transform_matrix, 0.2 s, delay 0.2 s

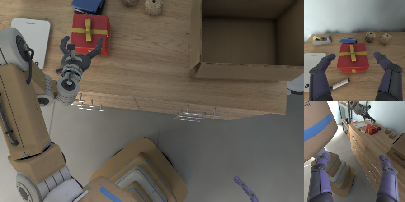R 321 -68 1150, -31 83 -46, 94 33 -4, 126, tips 0 -74 146, 0 74 147. L 298 616 1021, 58 64 -51, 74 -67 -1, 100, tips 0 58 146, 0 -58 147. Camera 285 210 1877, 8 10 -99, 78 -62 0
right matrix: -0.113 0.945 -0.308 0.321 0.447 0.326 0.833 -0.068 0.887 -0.043 -0.459 1.150; gripper: 0.126; thumb: 0.000 -0.074 0.146; index: 0.000 0.074 0.147
left matrix: 0.349 0.740 0.576 0.298 0.367 -0.673 0.642 0.616 0.862 -0.013 -0.506 1.021; gripper: 0.100; thumb: 0.000 0.058 0.146; index: 0.000 -0.058 0.147

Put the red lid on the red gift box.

right matrix: -0.114 0.945 -0.307 0.321 0.447 0.325 0.834 -0.067 0.887 -0.042 -0.459 1.150
left matrix: 0.346 0.740 0.577 0.294 0.352 -0.673 0.651 0.618 0.870 -0.023 -0.493 1.025; thumb: 0.000 0.059 0.146
